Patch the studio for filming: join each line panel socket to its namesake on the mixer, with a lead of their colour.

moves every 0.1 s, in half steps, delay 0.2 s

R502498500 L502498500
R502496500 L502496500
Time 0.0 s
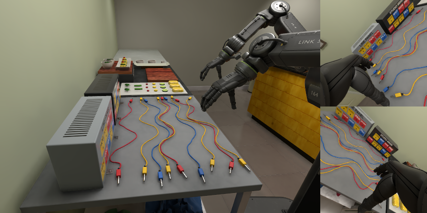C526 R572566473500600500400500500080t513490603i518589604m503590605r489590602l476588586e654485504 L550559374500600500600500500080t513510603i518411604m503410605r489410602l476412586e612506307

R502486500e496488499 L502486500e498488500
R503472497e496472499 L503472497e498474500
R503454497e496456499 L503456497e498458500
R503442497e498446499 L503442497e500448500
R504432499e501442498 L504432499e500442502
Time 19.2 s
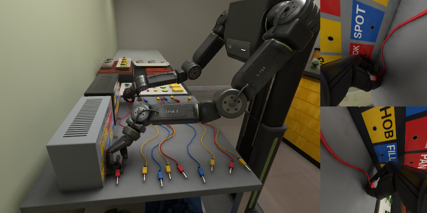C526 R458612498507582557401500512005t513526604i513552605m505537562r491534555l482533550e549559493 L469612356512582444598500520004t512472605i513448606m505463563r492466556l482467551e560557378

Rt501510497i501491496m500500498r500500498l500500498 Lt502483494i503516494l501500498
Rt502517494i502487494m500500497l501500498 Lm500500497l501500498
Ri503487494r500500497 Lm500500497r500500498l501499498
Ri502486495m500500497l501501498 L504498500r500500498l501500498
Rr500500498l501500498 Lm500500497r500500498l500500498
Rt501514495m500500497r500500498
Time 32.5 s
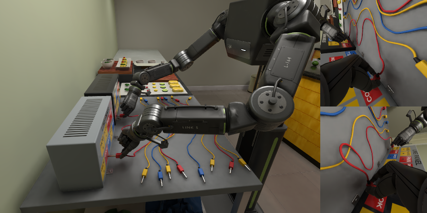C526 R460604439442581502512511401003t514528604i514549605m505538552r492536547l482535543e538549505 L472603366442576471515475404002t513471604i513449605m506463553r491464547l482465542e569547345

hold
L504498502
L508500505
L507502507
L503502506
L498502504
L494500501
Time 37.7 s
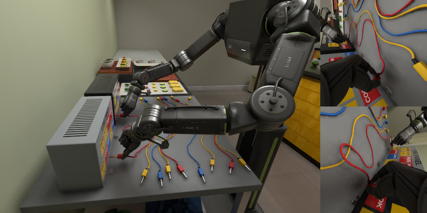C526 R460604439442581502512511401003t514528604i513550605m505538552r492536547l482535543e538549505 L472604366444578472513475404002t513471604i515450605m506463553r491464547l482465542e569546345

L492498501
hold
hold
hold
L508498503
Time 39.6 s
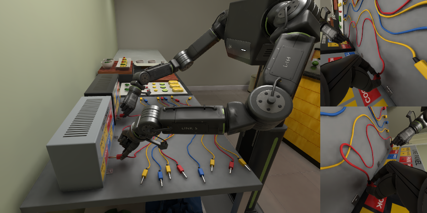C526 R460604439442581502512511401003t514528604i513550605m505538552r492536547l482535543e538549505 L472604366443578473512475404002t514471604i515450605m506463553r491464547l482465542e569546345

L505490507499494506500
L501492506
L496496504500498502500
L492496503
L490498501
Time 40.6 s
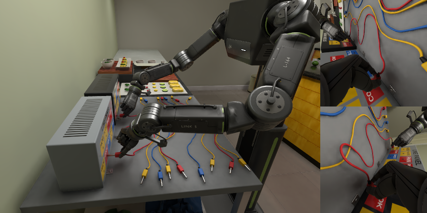C526 R460604439442581502512511401003t514528604i513550605m505538552r492536547l482535543e538549505 L470603367442576471516475404002t515471604i515450605m506463553r491464547l482465542e569547346

L512498501
L512498501
L510498503
hold
hold
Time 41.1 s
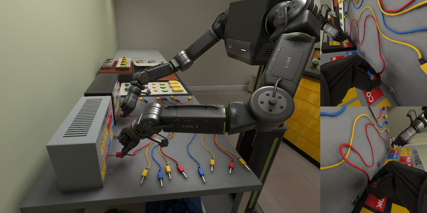C526 R460604439442581502512511401003t513528604i513550605m505538552r492536547l482535543e538549505 L471603367442576471516475404002t515471604i515450605m506463553r491464547l482465542e570547345

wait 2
L504502500500508498500
L504506498500514496500
L500506498501514494500
Rt500514495i503485494 L496502500
L492500501
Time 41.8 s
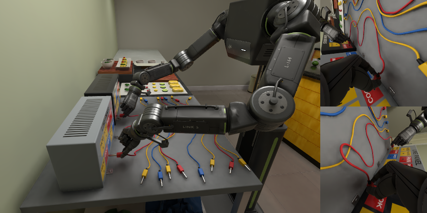C526 R460604439442581502512511401003t513528604i513550605m505538552r492536547l482535543e538549505 L472603367442576473513475404002t515471604i515450605m506463553r491464547l482465542e569547345

L490498501
L490498501
L490498499
L494498499t500486495
hold
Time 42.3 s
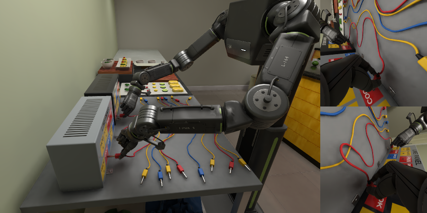C526 R460604439442581502512511401003t513528604i515550605m505538552r492536547l482535543e538549505 L470604367442578475509475403002t515471604i515450605m506463553r491464547l482465542e567546346

hold
hold
R498498500t501521492i503479490m500500501 L498498502t501478492i503523489
R494498499t501523490i503477488 L492496501t502476490i504525487
R488498499t502524490i504476488 L488496501
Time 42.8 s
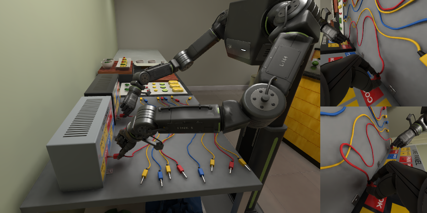C526 R460604439442581502512511401003t513528604i515550605m505538552r492536547l482535543e538549505 L469604366442578475509475403002t514471604i515450605m506463553r491464547l482465542e566546347

R484496500 L486498498
R478496500 L482498498t502475489
R476498499t501524489 L478498498i505524488
R474500499 L474498497
R474498499 L474498499
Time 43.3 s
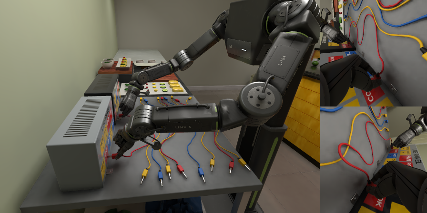C526 R458604439442581502512511401002t514529604i513549605m505538553r492536547l482535543e537548503 L467604366442578475509475403002t515471604i513451605m506463553r491464547l482465542e563545349

R470498499 L472498497
R468498498t497524489 L470500497t498476489
R470500497t499524489 L472500495t499474488i505523489
hold
hold
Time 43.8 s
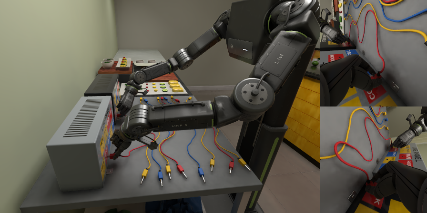C526 R455603439442582501513511401002t516528604i514549605m505538553r492536547l482535543e534546498 L465604366443578475508475403002t518471604i514451604m506463553r491464547l482465542e559544352

hold
hold
hold
hold
R496500502t499513496i502488496 L496498500t499487495i502512495
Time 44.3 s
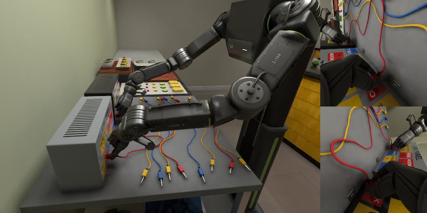C526 R454604438442582502513511401002t517528604i514548604m505538553r492536547l482535543e534545497 L463604366442578475508475403001t518471604i513451604m506463553r491464547l482465542e558544353

R504500502t499500500i500499500 L504498500t501500500i500501500
R506500503t500499500i500501500 L504498500t500501500i500499500
R506498503t500499500i499501500 L506496501t500501500i500498500
R508492503t500499500i499502500 L510490501t500501500i500498500
R514486504t500498500i500502500 L516482502t500502500i500498500
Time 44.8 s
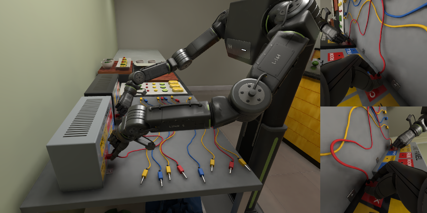C526 R454604438442581502512511401005t517526604i514550605m505538553r492536547l482535543e535546499 L463604366442578475509475403004t518473605i513449605m506463553r491464547l482465542e559544352

R519476508t500497499i500502499 L524472503502496502500t500503500i500497500
R526470515498504500500t500498500 L530466501504492502500i500498500
R530470534494508501500t498499500i499502500m500499503r500498502l500500501 L534468500508482505500t499503500m500500501r500501501l500500501
R537474550490512501500m500499504l500500502 L537478496511472505500t497502500m500501505r500502503l500501503
R540484573486518500500t497500500i499502501m500498504r500499505l500498504 L537488494513464508500t496501500i499499500m500501506r501503504l501503503
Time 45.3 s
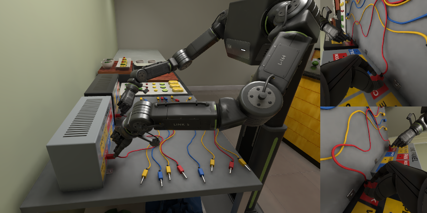C526 R457600440442581502511510401009t517523604i514553604m505538553r492536547l482535543e536547504 L466599366442577474512476404009t518476605i513446605m506463553r491464547l482465542e564544347

R543492587482522500500i500502501m500499504r500500503l501497503 L537494492515460508500t496500500m500501506r500501505l500501503
R542498591482528500500m500499503r500500503l501498504 L537496492517458510500
R539500587484530502500t499499500i500501500m500499503r500501503l501499503 L535498492517458510500m500499503r500500502l500500502
R534500576490534501500m500500502l500500502 L535500492515456510500t499500500m500500502r500500502
R531502566492536501500m500500502r500500502 L535500492513456510500
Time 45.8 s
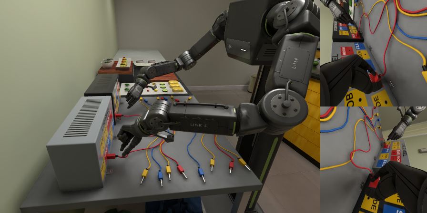C526 R465598455442581502496500400010t514523604i513556605m506536559r492534552l482533548e546552521 L474598364446577467538487408010t513477605i512444605m506464560r491466553l481466546e575547342

R528502559496538502500l500500501 L537500490511456509500m499500501r500500502l501500501
R526504557496538502500m500501501r500500501 L537502492509456509500l501500501
R524502555498538502500m500501501r500500501 L537502490507454509500l500500501
R524502555498538502500 L537502490507454507500l500500502
R524502557498540504500 L538502488507452507500
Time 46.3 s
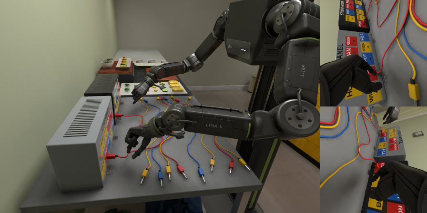C526 R471598469443581513471495404011t513522604i513556605m506536561r492534555l482532550e559556530 L481598362453578458565498424010t513477605i512444605m505464562r492466555l482467548e586554344

R526504557498540504500 L538504488505452507500
R526504557498540502500 L538504488505452509500
R524502555498540502500 L537502490505454509500
R524502555498540502500 L537502490505454507500
R524504555498540502500 L537504490505454507500
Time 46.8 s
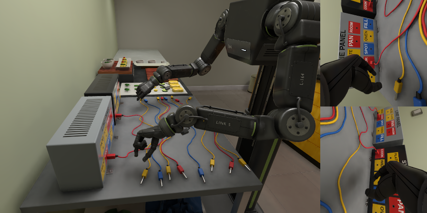C526 R476599481447581526446492416011t513522604i513556605m506536562r492534555l482532550e572562529 L489599359464578448586506449010t513477605i512444605m505464562r492466555l482467550e596564356

R524504555500540500500 L535504490506454505500
R522506553500538498500 L535506490506454503500
R521510549502538496500 L535508490504454498500e503516559
R519514542505536494500 L533512490505456492500e494508538
R514516536507534491500 L531516489504458486500e484502516
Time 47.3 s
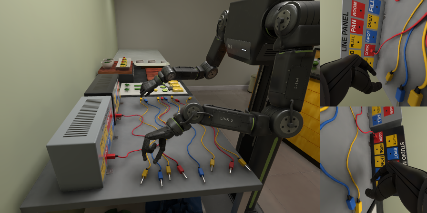C526 R480600493457581538425491435011t513522604i513556605m506536562r492534555l482532550e582566525 L497600356480579443597511480010t513477605i512444605m505464562r492466555l482467550e602570371

R513516528507530489500 L527516491504462484500e477500504
R508512521505524491500 L521514492504468486500e478498496
R507508513505516494500 L515510494501478490500e483498492
R505504509502510496500 L510504497501486494500e489498495
hold
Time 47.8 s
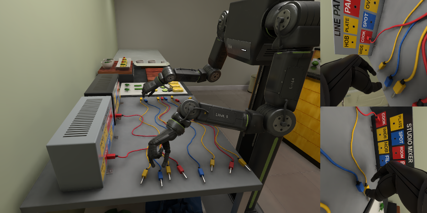C526 R483603500471582549412498452011t513522604i513556605m506536562r492534555l482532550e585569518 L503603354502582443600503508010t513477605i512444605m505464562r492466555l482467550e600571376

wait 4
L502500500
L502500498
hold
hold
hold
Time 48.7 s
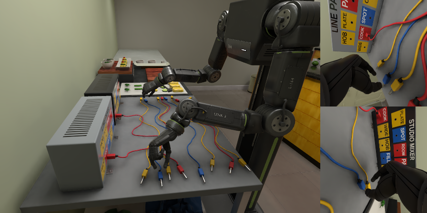C526 R484604500474582551411499455011t513522604i513556605m506536562r492534555l482532550e585569516 L504603354506582443599501512010t513477605i512444605m505464562r492466555l482467550e599571375

R500510500500496500500 L500512498
R498520500502494500500 L498524496500500498500
R496530500502494500500 L498536496
R498532500500496500500 L500538496
R500530500 L504530498
R502524500500498500500 L506520501
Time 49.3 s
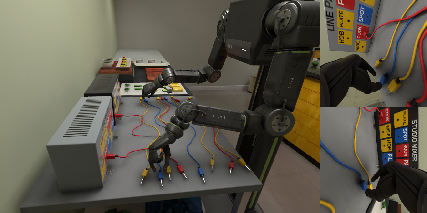C526 R483606500473582551412500453011t513522604i513556605m506536562r492534555l482532550e585569516 L504607353507582443599500512010t513477605i512444605m505464562r492466555l482467550e598571375

R502514498 L506510501
L504504500
hold
Rt500502500i500498500 Lt500496500i500501501
Rt499504500i500496500 L502500500t500494500i500504501
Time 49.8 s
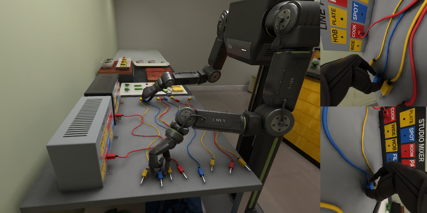C526 R483611500472582551412500452011t513522604i513556605m506536562r492534555l482532550e585569516 L504611353507582443599500512010t513477605i512444605m505464562r492466555l482467550e599571376

R502500500
Rt499503500i500496500 L502500500t500495500i501507500
Rt500503500i500496500 Lt500495500i501508500
Rt500503500i500496500 Lt500496499i501506498
Rt500501500i500499500 Lt501490496i502511495m500500499r500500499l500500499
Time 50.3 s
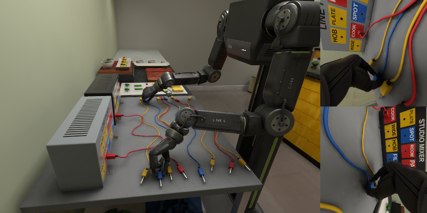C526 R483611500472582551413500452006t512526604i513552605m506536562r492534555l482532550e585570516 L504611353507582443599500512004t513472605i513447606m505464562r492466555l482467550e599571376

Rt501504499i501494498 Lt502484493i503516492m501500497r500500497l501500498
Rt501511497i502488496m500500498r500500498l500500498 Lt502482493i503516493
Rt502515495i503484494m500500497l501500498 Lm500500497l501500498
Rr500500498 Lm500500497r500500498l500500498
Rt502516494i503485494m500500497r500500498l501501498 Lr500500498
